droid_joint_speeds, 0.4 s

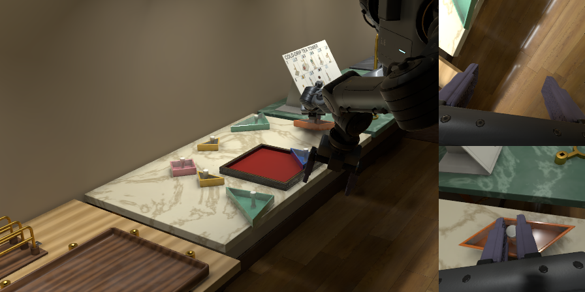R joints -33 30 27 81 32 -63 -111, 96 -790 65, -28 -75 -60, -94 35 0, 17. L joints 76 57 -107 141 -52 -31 -131, 281 134 199, 15 -35 -93, -92 30 -26, 94. Torso joints 544. Base. Camera 591 1323 770, -4 -93 -36, -100 6 -4

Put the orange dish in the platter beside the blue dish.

[-0.46, 0.00, 0.08, 0.78, 0.07, -0.23, -0.13, 1.00, 0.00, 0.01, 0.00, 0.00, 0.00, 0.00, -0.01, 0.00, 0.000, 0.000, 0.000, 0.000]
